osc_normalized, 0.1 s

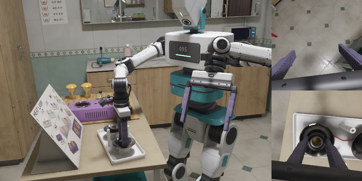R 542 8 67, 0 0 -100, -36 -93 0, 50. L 491 403 269, 47 18 -86, 35 -94 0, 128. Base. Camera 1114 874 625, -57 -76 -30, -79 61 -4

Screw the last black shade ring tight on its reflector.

[0.000, 0.000, 0.000, 0.001, -0.001, -0.330, 0.37, 0.000, 0.000, 0.000, 0.000, 0.000, 0.000, -1.00, 0.000, 0.000, 0.000]
